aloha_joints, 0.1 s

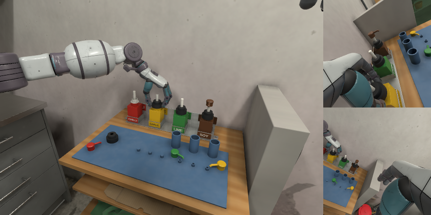R joints 131 70 -52 122 -88 108 -130, 520 -330 509, 0 0 -100, 100 0 0, 119, tips 21 -14 152, 30 130 154, 6 130 155. L joints 108 29 -78 63 101 -63 -37, 919 87 122, 1 0 -100, -41 91 0, 42, tips 22 -27 153, 30 -90 155, 6 -88 154. Torso joints 450. Camera 255 -270 472, 80 40 -44, 46 -89 2
[1.887, 0.506, -1.360, 1.106, 1.762, -1.099, -0.647, 0.35, 0.022, -0.027, 0.153, 0.030, -0.090, 0.155, 0.006, -0.088, 0.154, 2.280, 1.215, -0.912, 2.127, -1.532, 1.884, -2.267, 1.00, 0.021, -0.014, 0.152, 0.030, 0.130, 0.154, 0.006, 0.130, 0.155, 0.450]

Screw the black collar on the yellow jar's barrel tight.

[1.869, 0.388, -1.266, 0.867, 1.871, -1.353, -1.109, 0.22, 0.022, -0.052, 0.147, 0.029, -0.073, 0.151, 0.006, -0.080, 0.152, 2.278, 1.218, -0.912, 2.128, -1.532, 1.882, -2.268, 1.00, 0.021, -0.014, 0.152, 0.030, 0.130, 0.154, 0.006, 0.130, 0.155, 0.451]
